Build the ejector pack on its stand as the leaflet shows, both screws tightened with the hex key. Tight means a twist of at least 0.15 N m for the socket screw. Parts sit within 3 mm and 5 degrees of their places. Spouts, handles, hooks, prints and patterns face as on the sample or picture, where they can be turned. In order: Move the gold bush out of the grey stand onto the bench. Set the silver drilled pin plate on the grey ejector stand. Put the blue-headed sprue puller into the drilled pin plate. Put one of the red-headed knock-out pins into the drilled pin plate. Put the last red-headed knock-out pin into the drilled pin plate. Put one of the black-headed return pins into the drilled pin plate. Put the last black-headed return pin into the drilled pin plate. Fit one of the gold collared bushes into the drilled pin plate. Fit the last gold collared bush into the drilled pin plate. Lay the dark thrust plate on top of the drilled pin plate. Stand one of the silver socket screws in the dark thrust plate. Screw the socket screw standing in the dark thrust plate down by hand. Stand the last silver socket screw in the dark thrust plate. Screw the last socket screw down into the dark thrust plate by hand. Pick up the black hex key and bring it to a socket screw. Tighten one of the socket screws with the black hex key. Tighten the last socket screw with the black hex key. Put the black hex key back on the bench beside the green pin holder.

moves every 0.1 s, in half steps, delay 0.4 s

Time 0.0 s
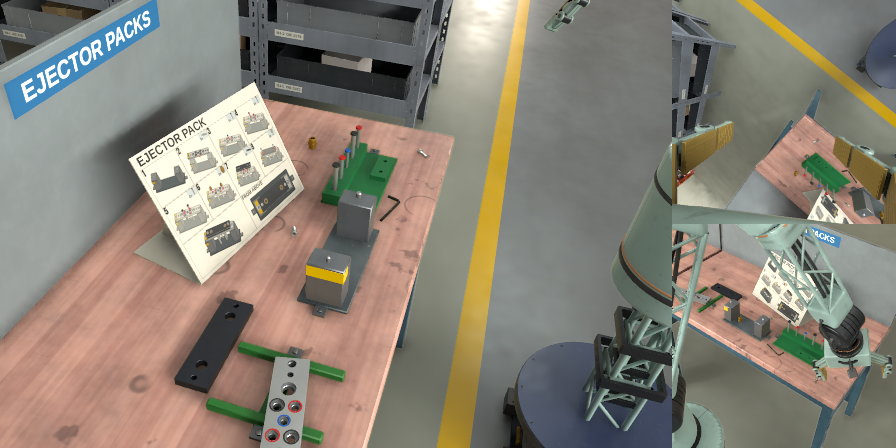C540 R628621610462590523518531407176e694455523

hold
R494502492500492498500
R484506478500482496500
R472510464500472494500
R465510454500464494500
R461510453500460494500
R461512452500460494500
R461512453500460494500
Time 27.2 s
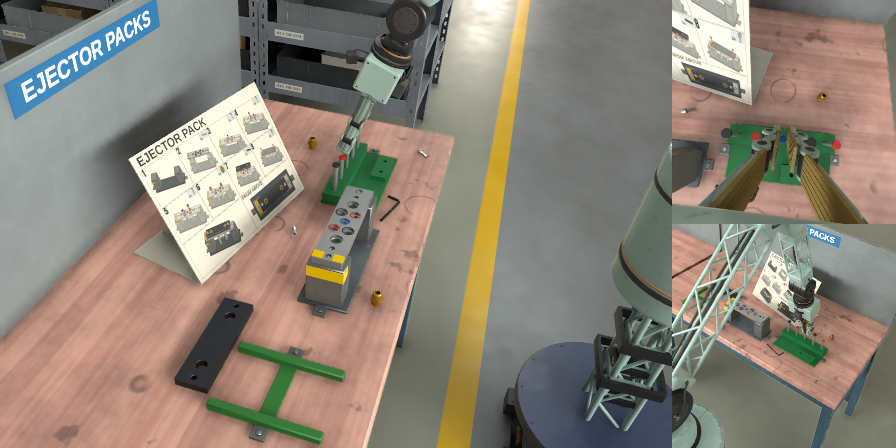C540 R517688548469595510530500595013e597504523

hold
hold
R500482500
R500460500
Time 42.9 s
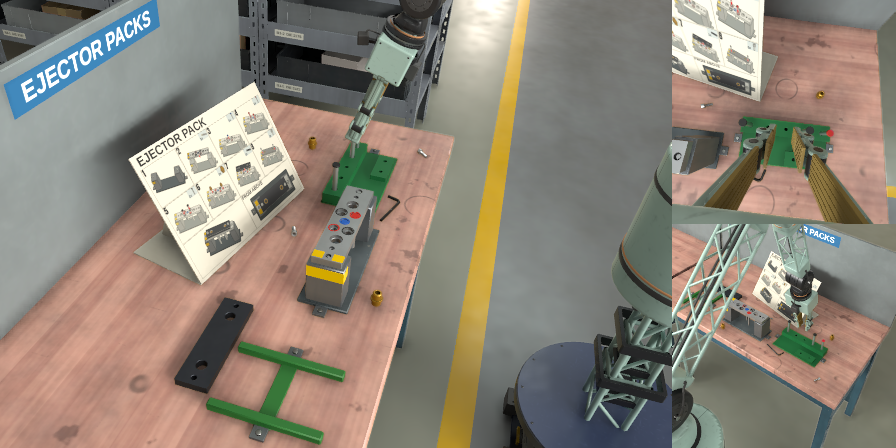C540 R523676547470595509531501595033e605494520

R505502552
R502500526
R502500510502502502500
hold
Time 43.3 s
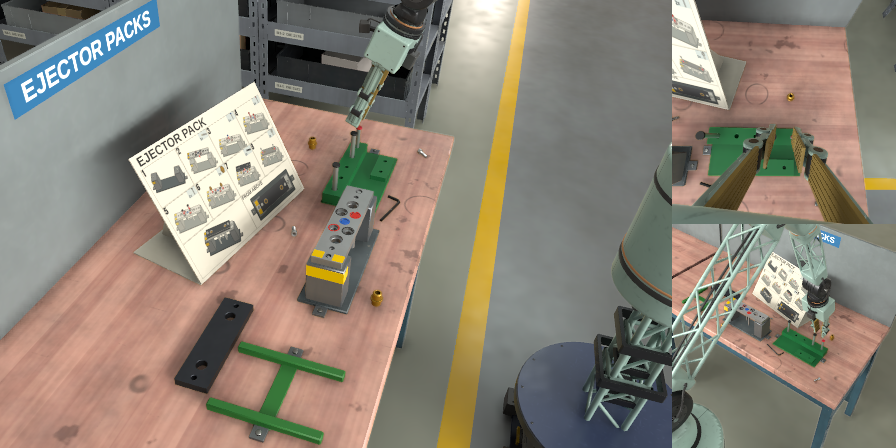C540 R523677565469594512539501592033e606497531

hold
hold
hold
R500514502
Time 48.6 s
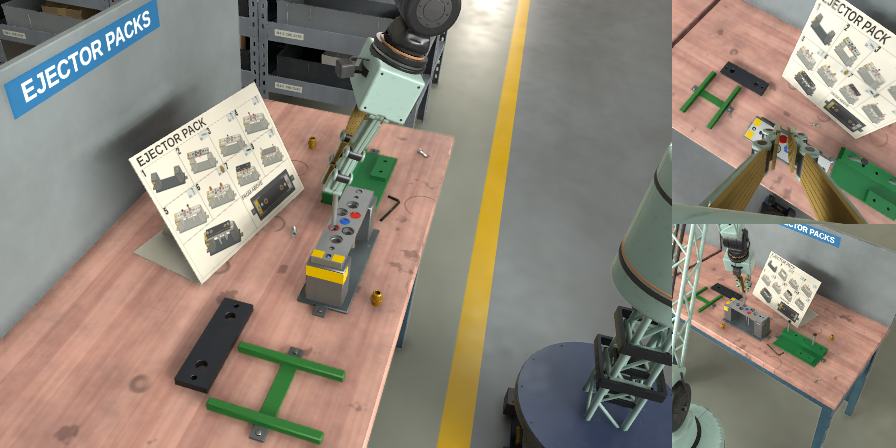C540 R509656463466594496488500599013e612485474

R502520502
R502528502
R500530500
R500540500
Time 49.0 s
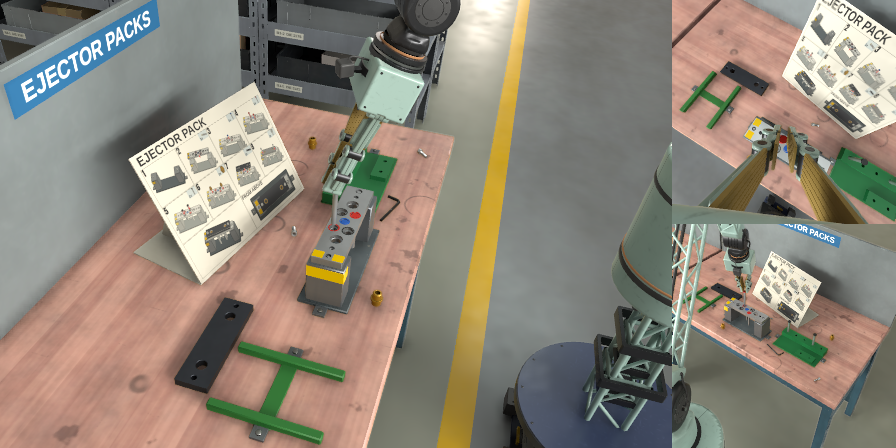C540 R509656463466594496488500599013e612485475

R500550500
R500556498
R500558498
R500550500
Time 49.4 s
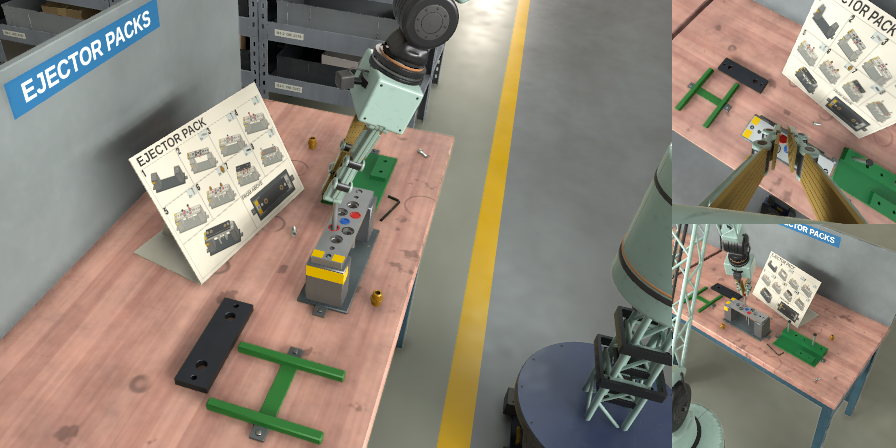C540 R510662463466594496488500599013e609487474

R500538500
R500520500
hold
hold
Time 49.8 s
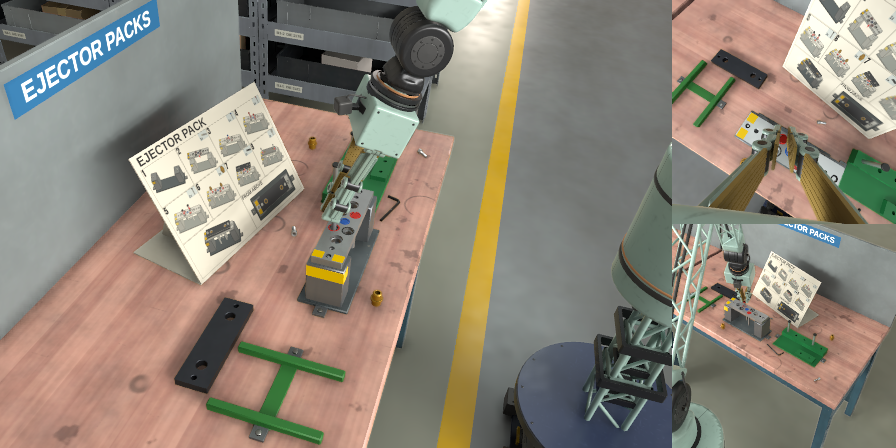C540 R510673463466594496488500599013e602493473

hold
R500500500500500500516
hold
hold
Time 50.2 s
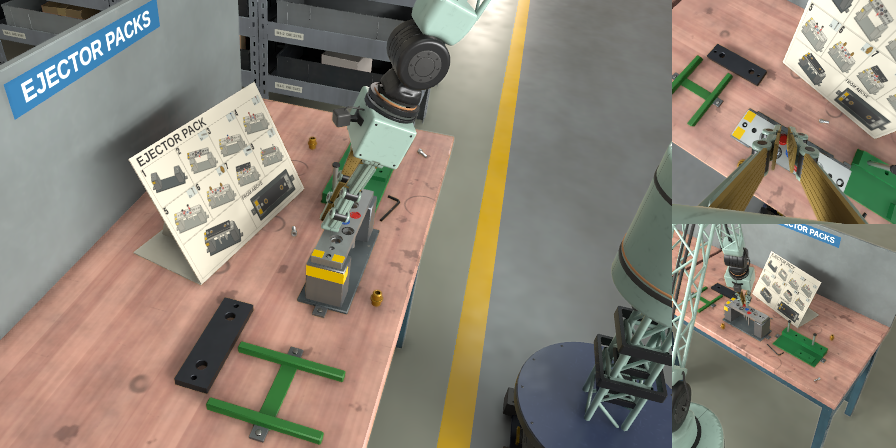C540 R510677463466594496488500599013e598497473

hold
hold
hold
hold
hold
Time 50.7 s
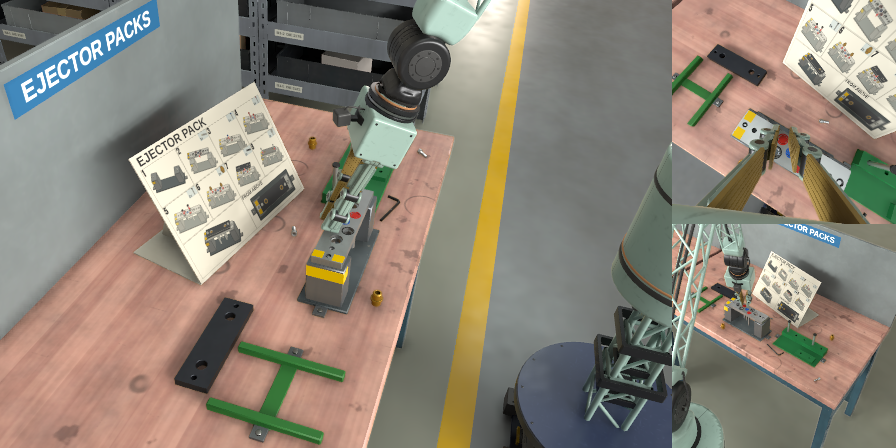C540 R510677463466594496488500599026e598496473

R500480500
R500464508500502500505
R501466542500506500500
R501486580500510500500
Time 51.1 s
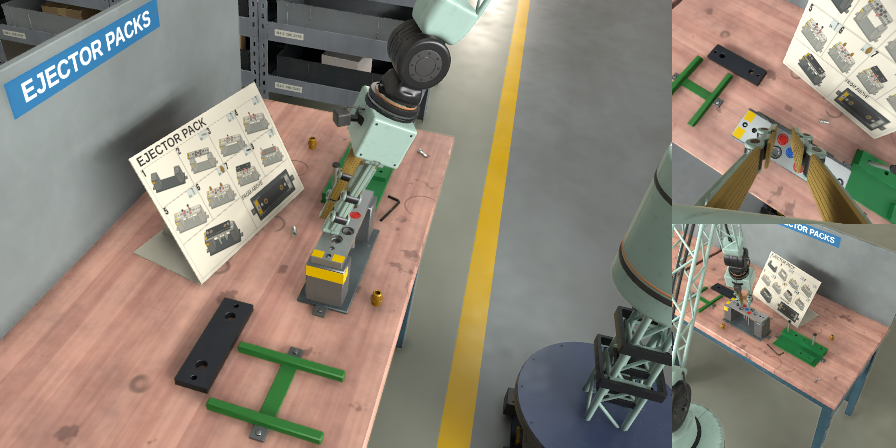C540 R510677463466594496488500599029e599496473

R501502606500514498500
R501504614500516500500
R500508618500518500500
R500510620500518500500
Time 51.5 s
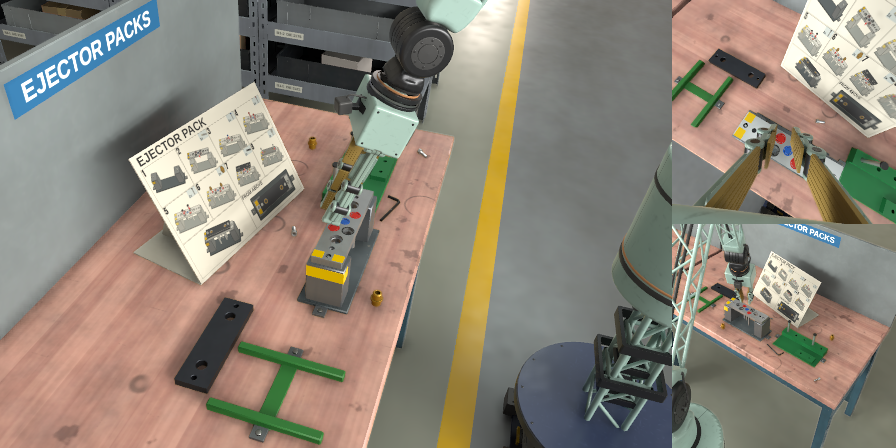C540 R510672465466594497490499600029e602493475

R502508618502516500500
R502506618502516500500
R502506616502516500500
R499508606502516500500
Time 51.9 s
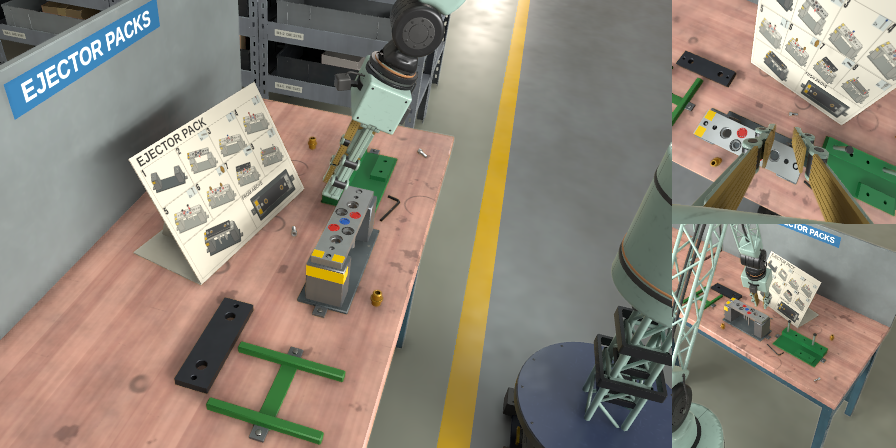C540 R510672485466594499499500600035e601493487

R501506582502512500500
R501504558502508500500
R502500532
hold
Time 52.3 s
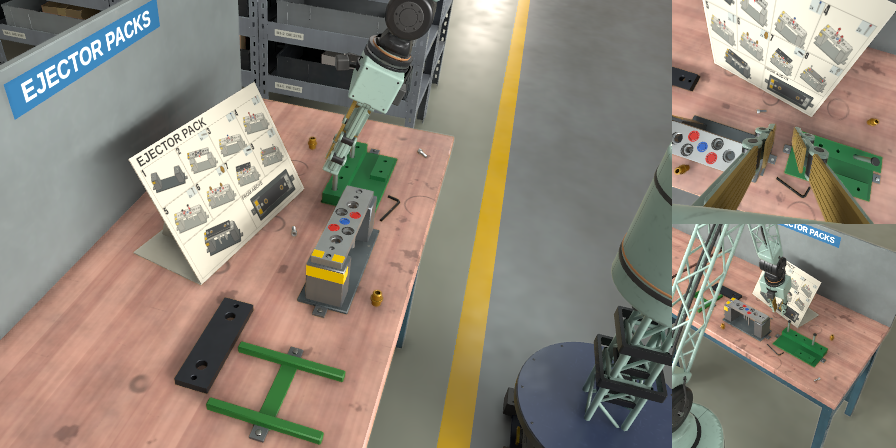C540 R510674511466594503512501599035e601495501

R500500502
R500500500502502500500
hold
hold
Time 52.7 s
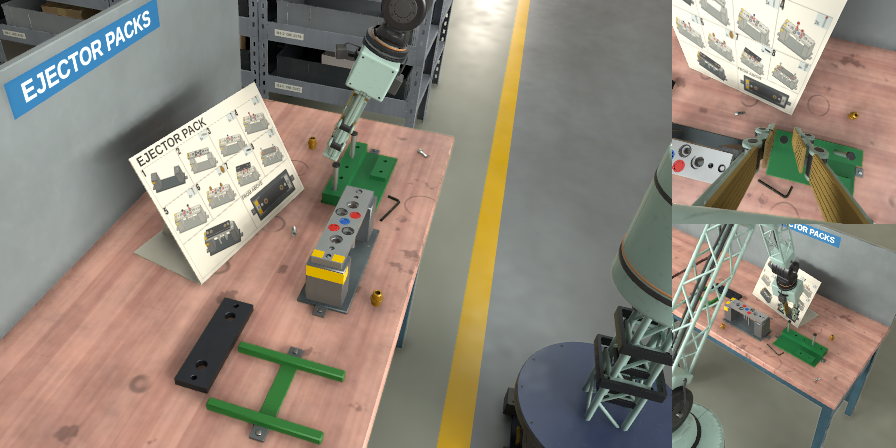C540 R510675524467594505518501598035e600496508

hold
hold
R500516500
R500532500
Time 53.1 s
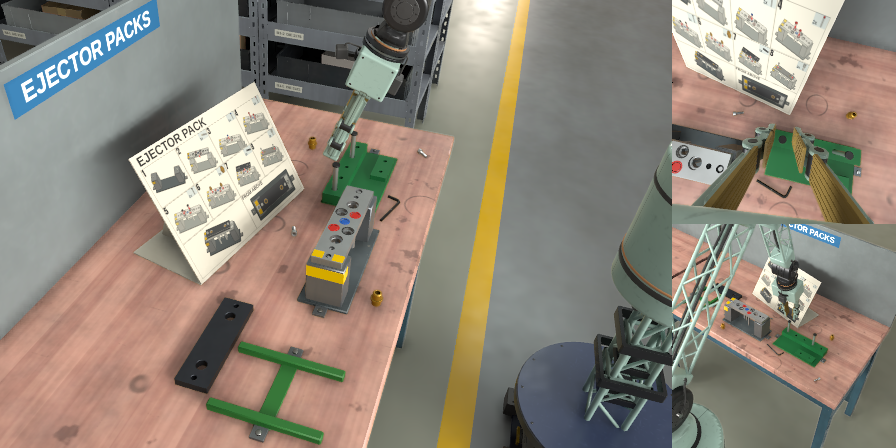C540 R510675524467594506518500598035e600496507

R500542500
R500534500
R500518500
R500508500
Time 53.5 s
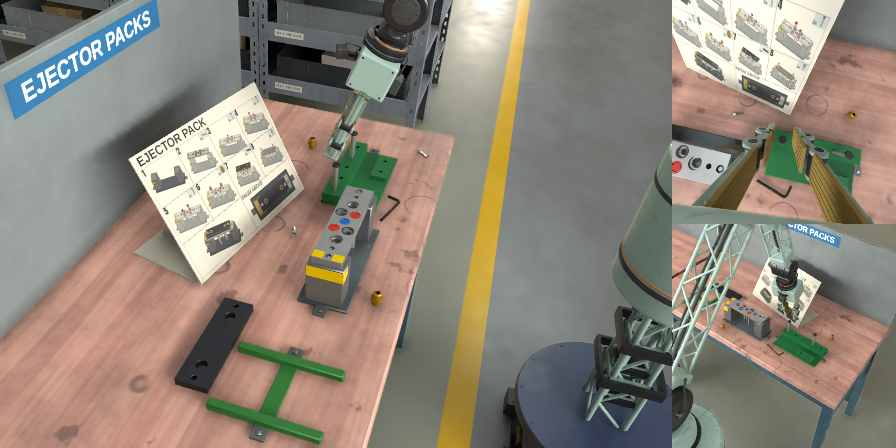C540 R510676524467594506519500598035e600496507

hold
R502498500500500500465
R500500500
hold
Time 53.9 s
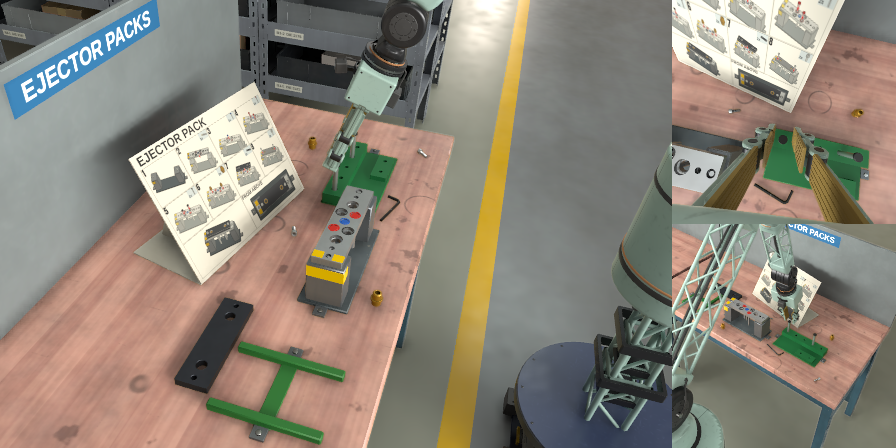C540 R510683524467594506519500598035e596501508

hold
hold
hold
hold
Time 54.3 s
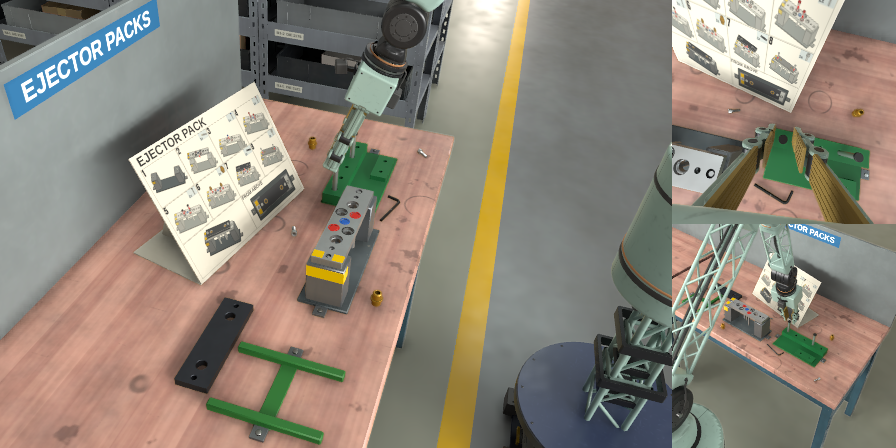C540 R510683524467594506519500598034e596500508

hold
hold
hold
R500482500
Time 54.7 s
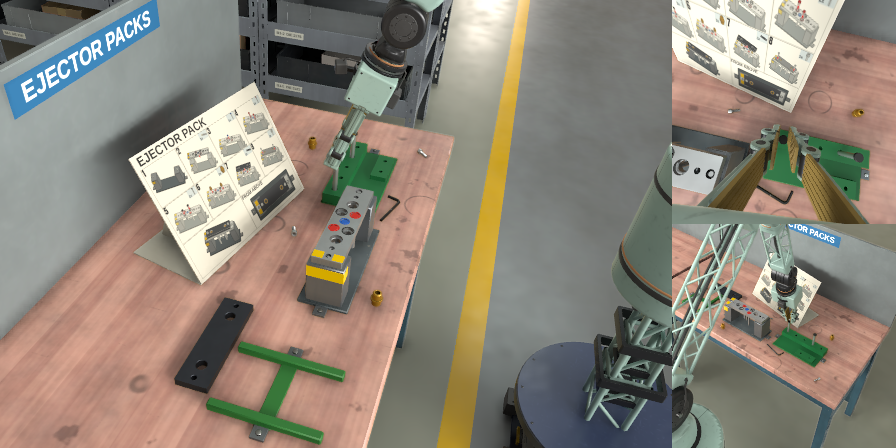C540 R510683524467594506519500598016e596501508

R500462498
R502440494500498498500
R502428488500496498500
R502418468500492500500
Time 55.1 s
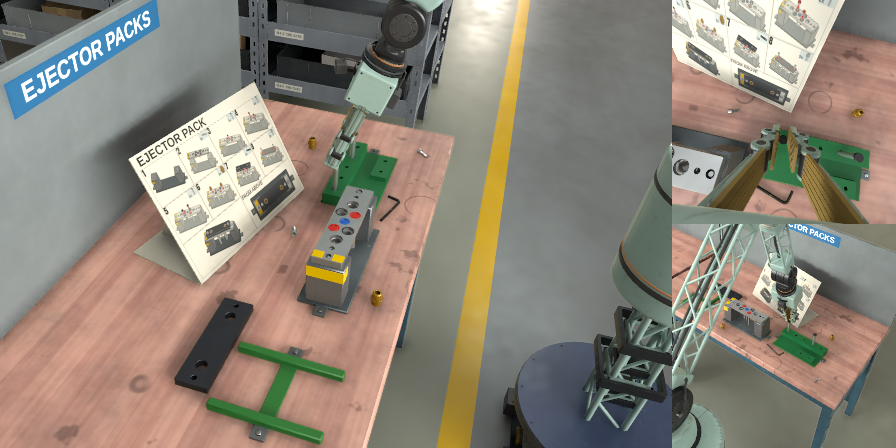C540 R510683524467594506519500598016e596501508

R501414446500490500500
R503422426500488500500
R505432416500488498500
R505442408500488500500
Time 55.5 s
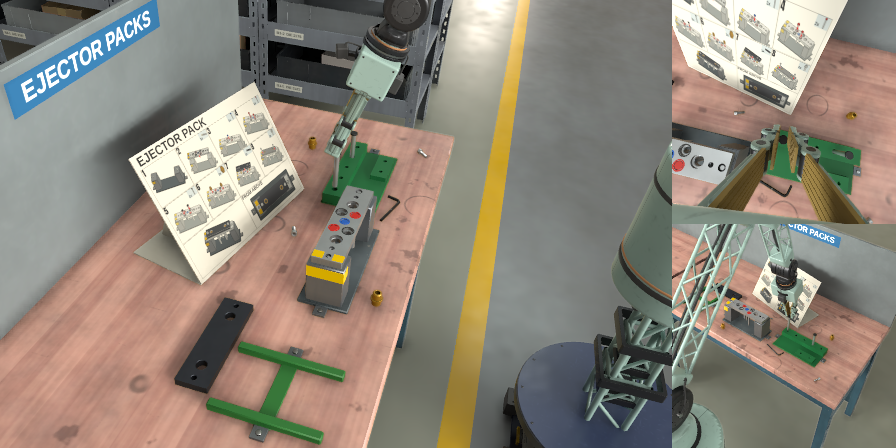C540 R510674523467594506518500598016e602494506

R505452400498488500500
R507462396498486498500
R505472396498486500500
R505494400498488500500
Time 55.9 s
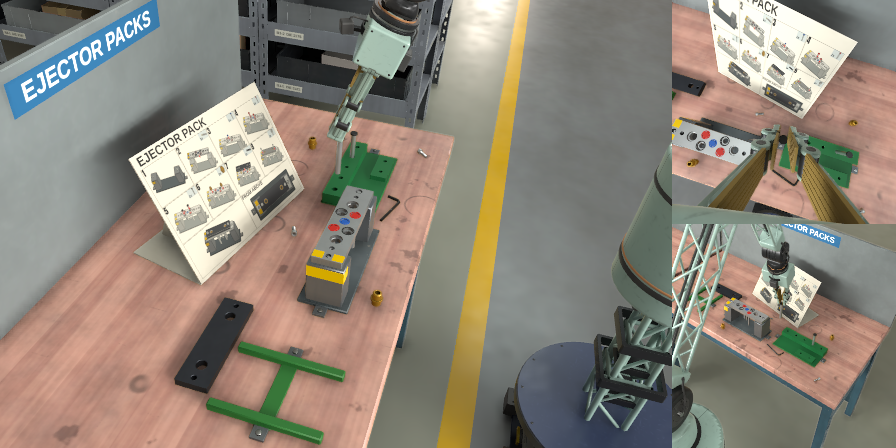C540 R511658512466594504511499599016e612484498

R505516410496490500500
R503532438496490500500
R504534468
R502522490498496500500
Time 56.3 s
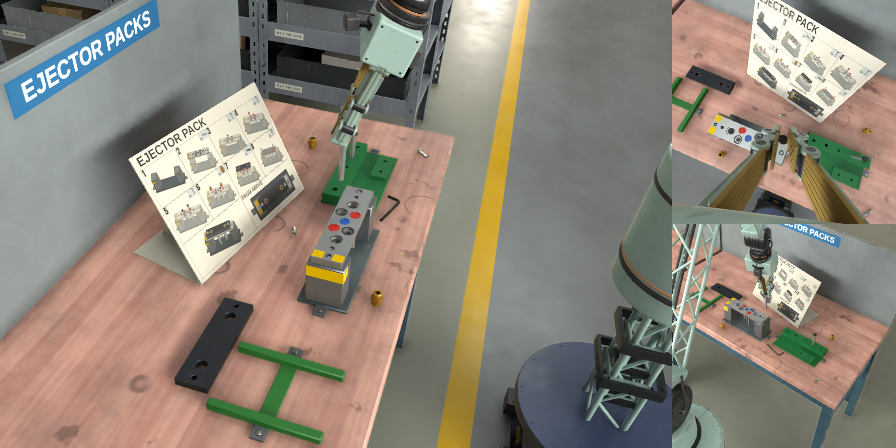C540 R512648489466594502501498600016e618479487

hold
R500500500
hold
hold
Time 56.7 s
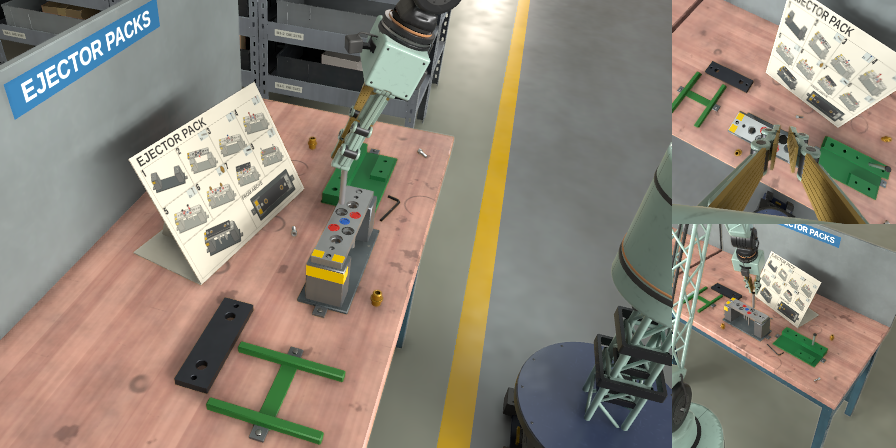C540 R513652476466594499495499600016e616481481

hold
R500510500
R502522498
R500532498
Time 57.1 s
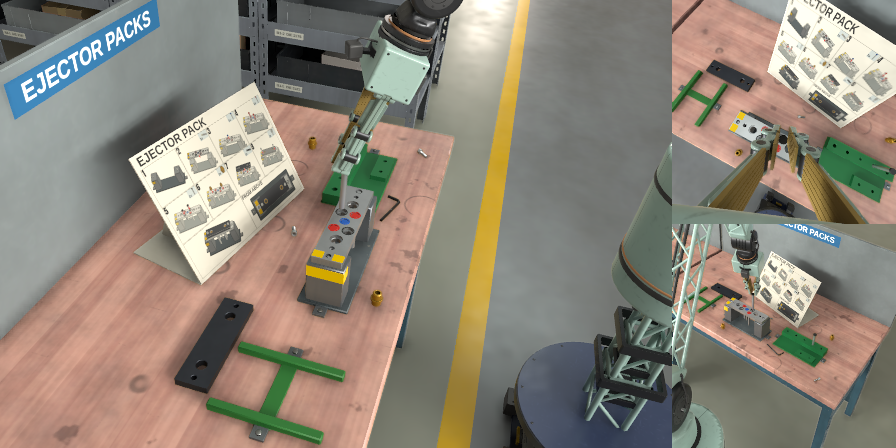C540 R513653475466594499494499600016e615482481

R500536500
R500546500
R500556500
R502562500
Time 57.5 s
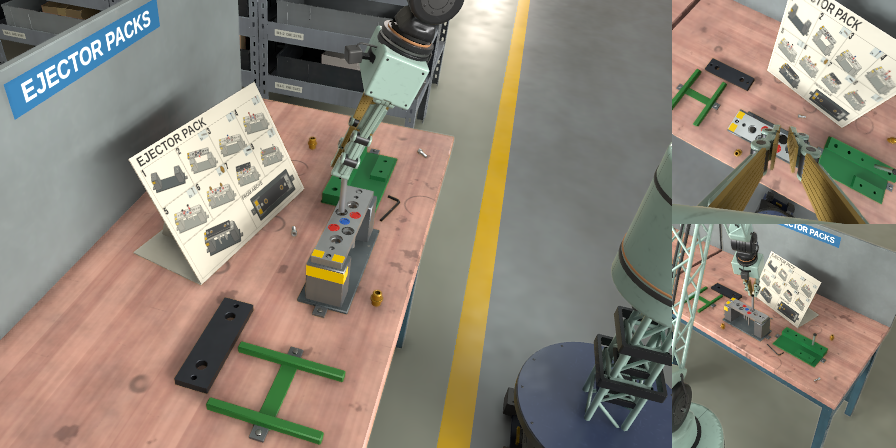C540 R513655475466594499494499600016e614483481

R500564502
R502554502
R500542500
R502522500
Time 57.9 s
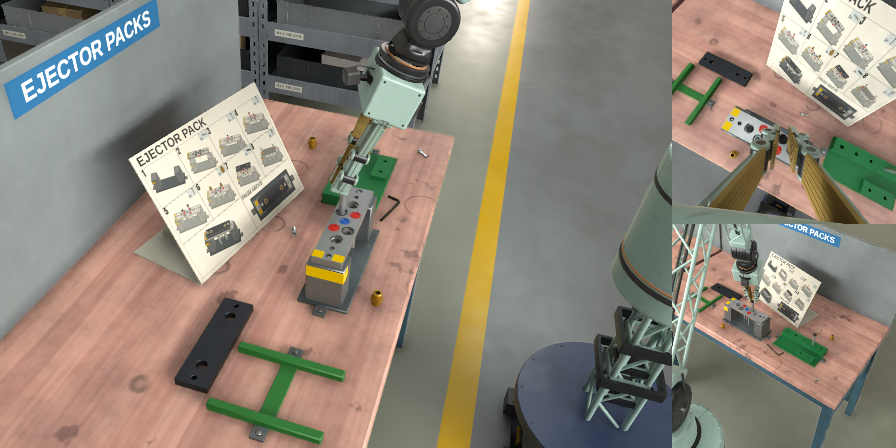C540 R513666475466594499494499600016e608487480

R500508500
hold
hold
R500500500500500500515
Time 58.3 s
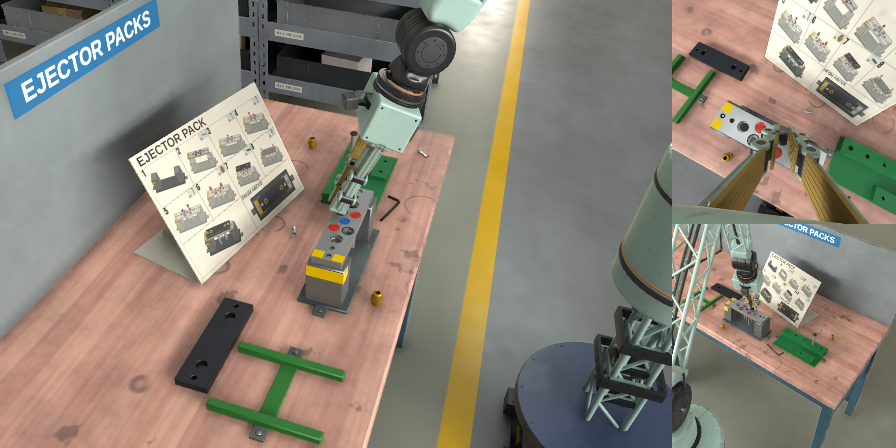C540 R513677475466594499494499600016e600494480

hold
hold
hold
hold
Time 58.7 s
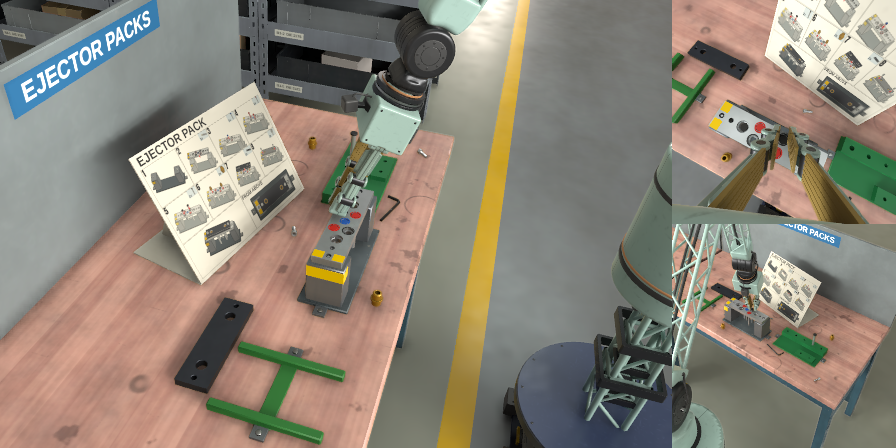C540 R513677475466594499494499600016e600495480

hold
R500480500
R500464508500502500503
R505464542500506500500
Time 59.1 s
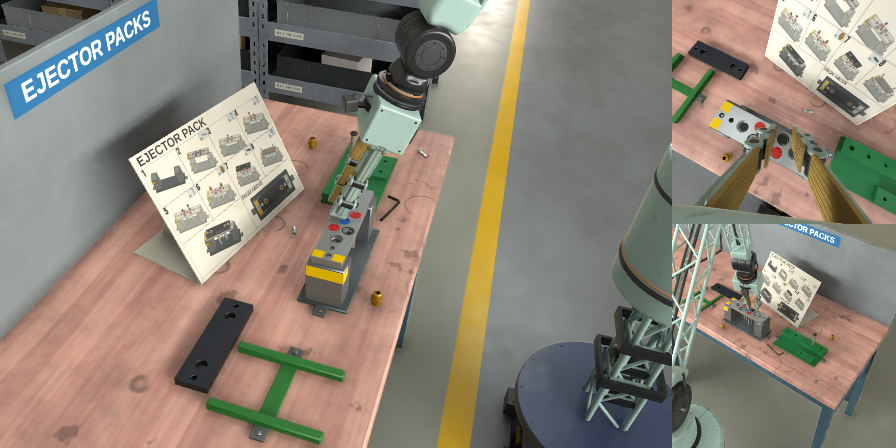C540 R513677475466594499494499600031e600495480

R507486580500510498500
R507500606498514498500
R509504614498516500500
R510504616500518500500
